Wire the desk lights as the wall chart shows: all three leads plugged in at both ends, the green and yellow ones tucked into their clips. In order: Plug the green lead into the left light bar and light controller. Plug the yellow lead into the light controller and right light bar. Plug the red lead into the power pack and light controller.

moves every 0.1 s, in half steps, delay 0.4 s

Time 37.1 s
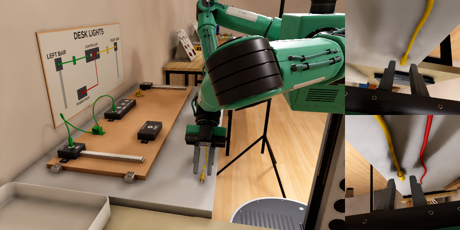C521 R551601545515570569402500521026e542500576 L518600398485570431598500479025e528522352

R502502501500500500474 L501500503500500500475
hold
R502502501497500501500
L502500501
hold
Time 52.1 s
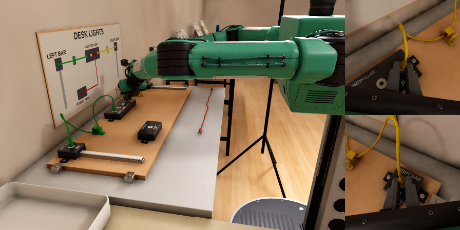C521 R462592609437571468455501589010e589532631 L447590535463571560585500553010e503528419

R533468510 L520466470
R547454513504498497500 L531454458496500500500
R561448513510494494500 L544450451490504497500
R574452505518490487500e545462514 L558452445478508495500
R585460497526486480500e537454510 L572460440467512494500
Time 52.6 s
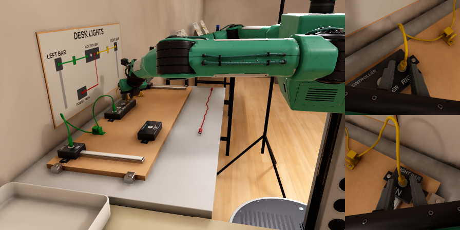C521 R463591610437571468455501589026e590531631 L447589534463571560585500553026e503526417

R592464492533482472500 L582466437459516492500
R599472488537480467500 L588472435453518491500
R599484486539478468500 L588484435449520489500e511444510
R598498490540476467500 L585500436449520489500e510450521
R595510491541476465500 L584512438448520491500e508460529
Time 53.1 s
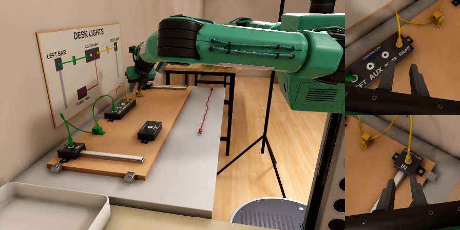C521 R481578613446580474449493586026e603522636 L461576521467580550588506548026e505513405

R592518492542478468500 L580520438446520490500e504472536
R592520492542478468500 L580522438447520488500e503476542
R592520492541478465500 L580522438449520489500e503480547
R590518491541478465500 L580522438448520491500e503484551
R590518492540478467500 L580520438448518491500e503488556
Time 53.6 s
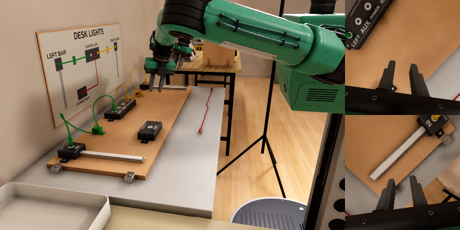C521 R507575611475597499429483569026e611515637 L484574503480597514595516526026e508499406

R590518492542478468500 L579520439448518491500e503492560
R590520492543478466500 L577522439448520491500e503500564
R585528492539480468500 L573530441451518490500e500510565
R576538492535482471500 L568540447455516490500
R557538494528486476500 L552540460465512493500
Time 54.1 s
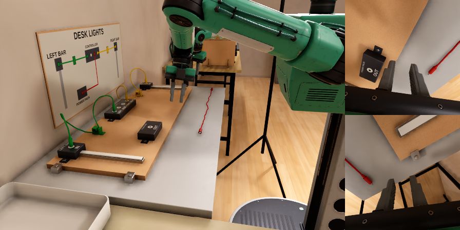C521 R532581609501594534412484545026e611513637 L505580487486594470599514500026e509493417

R539532495517490484500 L533532475478508495500
R522522496509494491500 L520522483488504498500
R513512496506498497500 L513512489494502499500
L507504495
R504500497
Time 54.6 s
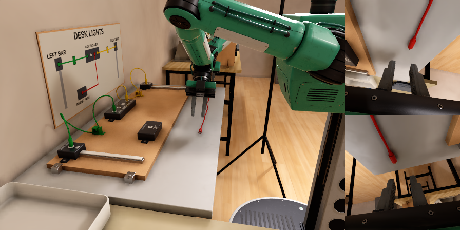C521 R553589608515575565403497525026e603514635 L523589472485575436598503480026e509496434

hold
hold
hold
hold
L501500498
hold
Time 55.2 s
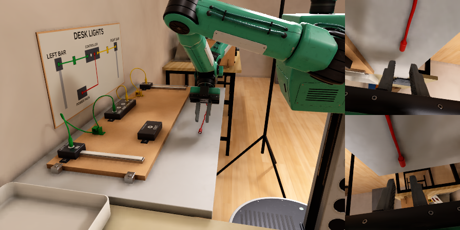C521 R556593607516571569403500522026e601515635 L526593470484571431597500478026e509499437

L501500498
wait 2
R497516501500498500500 L497518501
R494534503500496500500 L495534502
R496536503e482508495 L495536502498498499500
R501528498 L500528500
R502520496500500500500 L502522496
R502516496 L502518496
R501508498 L501510498
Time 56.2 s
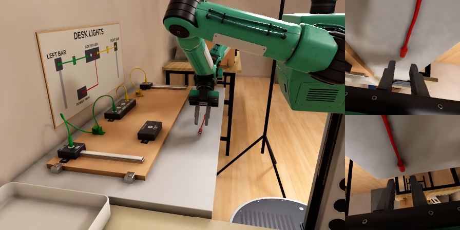C521 R555597608515571569402500521026e600517635 L525597471484571431597500478026e509502439

hold
L503502499502502501500
R501498498500500500474 L503502499502502501474
hold
L498502499
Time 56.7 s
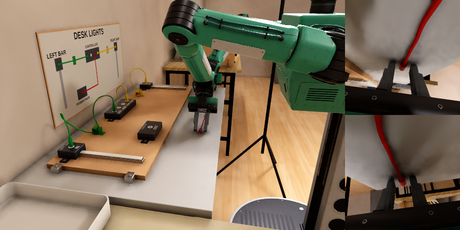C521 R555603608515571569402500521026e597518634 L525602471485570430598500479026e508506440

hold
hold
hold
hold
hold
